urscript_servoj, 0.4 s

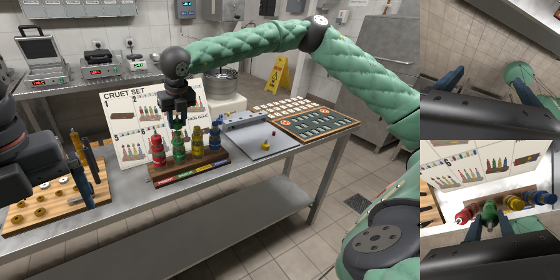R joints 120 2 -101 87 -71 84 -86, 706 263 1055, 19 -5 -98, -21 -98 0, 34. L joints 36 121 -19 115 121 -97 12, 440 647 1143, 0 0 -100, 0 -100 0, 110. Torso joints 493. Base. Camera 142 589 1402, 65 -54 -54, -64 -77 0
servoj([2.0904, 0.0274, -1.7566, 1.5117, -1.2392, 1.4616, -1.5001]) # right
rq_move(177) # right
servoj([0.6245, 2.1058, -0.3297, 2.0059, 2.1089, -1.6912, 0.2161]) # left
rq_move(0) # left
set_torso([0.493])
set_base([0.000, 0.000, 0.0000])

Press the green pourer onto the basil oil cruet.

servoj([2.0818, 0.0227, -1.7651, 1.5195, -1.2565, 1.4471, -1.4890]) # right
rq_move(200) # right
servoj([0.6266, 2.1058, -0.3319, 2.0061, 2.1091, -1.6906, 0.2152]) # left
set_base([0.000, 0.000, 0.0005])
